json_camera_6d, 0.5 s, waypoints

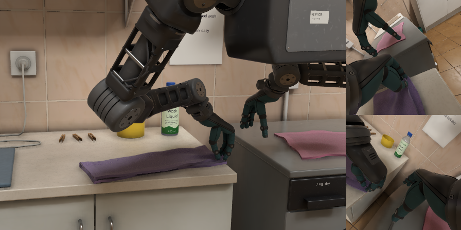R 249 42 1491, -4 97 23, -44 -22 87, 95, tips 15 -8 124, 21 102 125, 4 102 125, -12 103 121. L 144 122 1461, -2 98 22, -90 7 -43, 6, tips 15 -38 123, 21 -58 125, 4 -58 125, -13 -60 122. Base. Camera 463, 3 -97 -22
{"right": {"position": [0.249, 0.042, 1.491], "rotation": [-0.899, 0.069, -0.432, -0.436, -0.225, 0.872], "gripper": 0.095, "thumb": [0.015, -0.008, 0.124], "index": [0.021, 0.102, 0.125], "middle": [0.004, 0.102, 0.125], "ring": [-0.012, 0.103, 0.121]}, "left": {"position": [0.144, 0.122, 1.461], "rotation": [0.436, 0.204, -0.877, -0.900, 0.073, -0.430], "gripper": 0.006, "thumb": [0.015, -0.038, 0.123], "index": [0.021, -0.058, 0.125], "middle": [0.004, -0.058, 0.125], "ring": [-0.013, -0.060, 0.122]}, "base": [0.000, 0.000, 0.000]}

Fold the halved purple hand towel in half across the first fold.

{"right": {"position": [0.249, 0.042, 1.491], "rotation": [-0.899, 0.069, -0.432, -0.436, -0.225, 0.872], "gripper": 0.096, "thumb": [0.015, -0.008, 0.124], "index": [0.021, 0.102, 0.125], "middle": [0.004, 0.102, 0.125], "ring": [-0.012, 0.102, 0.122]}, "left": {"position": [0.144, 0.121, 1.461], "rotation": [0.436, 0.203, -0.877, -0.900, 0.073, -0.430], "gripper": 0.032, "thumb": [0.015, -0.021, 0.125], "index": [0.021, -0.072, 0.125], "middle": [0.004, -0.072, 0.125], "ring": [-0.013, -0.073, 0.122]}, "base": [0.000, 0.000, 0.000]}
